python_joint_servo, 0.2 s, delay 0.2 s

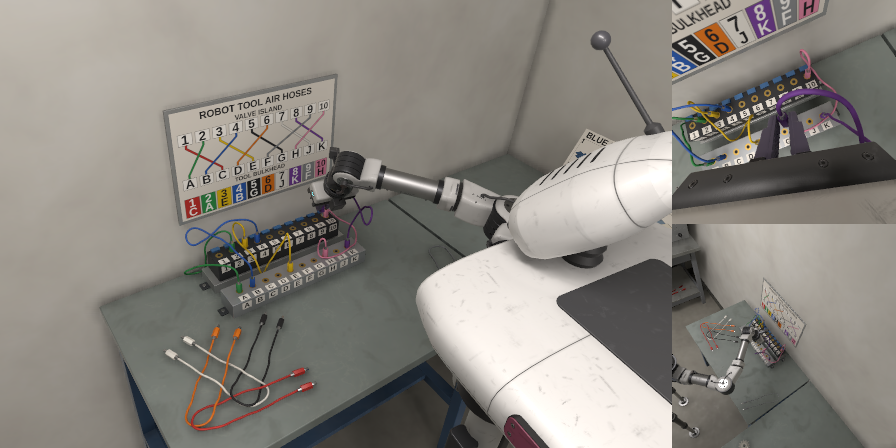R joints 51 99 -82 100 -109 75 55, 878 -13 223, 58 -5 -81, -6 -100 1, 14. Torso joints 619. Base. Camera -142 542 1025, 69 -41 -60, -47 -88 6
arm.servo_j([0.889, 1.731, -1.438, 1.737, -1.901, 1.312, 0.968])
arm.gripper.move(0.014)
torso.move(0.619)
base.move(0.000, 0.000, 0.000)

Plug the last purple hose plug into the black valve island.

arm.servo_j([0.831, 1.611, -1.491, 1.550, -2.077, 0.997, 0.762])
arm.gripper.move(0.000)
